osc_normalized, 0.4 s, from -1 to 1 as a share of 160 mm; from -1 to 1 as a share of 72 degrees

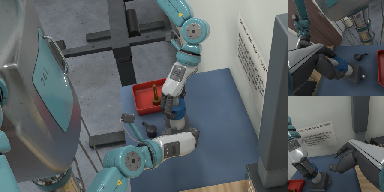R 409 -106 173, 22 79 -57, 96 -27 0, 16, tips 16 25 125, 15 68 125, 6 44 74. L 408 17 131, -1 1 -100, 65 76 0, 45, tips 15 -16 124, 21 -76 125, 4 -76 125. Camera 337 -719 955, -1 70 -72, 98 -12 -13

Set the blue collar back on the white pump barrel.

[0.000, -0.001, 0.000, 0.000, 0.000, 0.000, 0.66, 0.000, 0.000, 0.000, 0.000, 0.000, 0.000, 0.000, 0.000, 0.000, 0.005, 0.011, -0.003, 0.001, 0.001, -0.342, 0.38, -0.009, 0.002, 0.003, 0.000, 0.000, 0.000, 0.000, 0.000, 0.000]
